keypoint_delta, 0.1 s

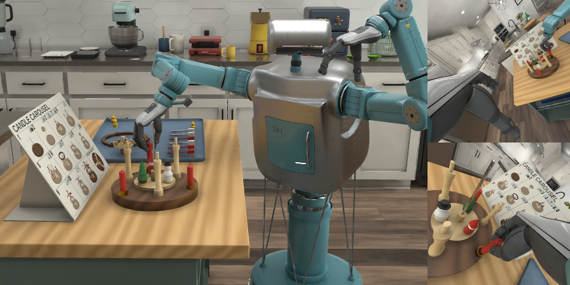R -205 511 1613, 0 100 0, -88 0 -48, 10, tips 15 34 124, 23 59 126, 6 58 125. L 335 245 1410, -24 97 -10, 89 26 38, 96, tips 15 12 123, 21 -106 124, 4 -106 125. Base. Camera 626, 0 30 96, 100 0 0

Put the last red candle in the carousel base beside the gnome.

R503501503487501489504499499t501512496i499494497m500494497 L500500500
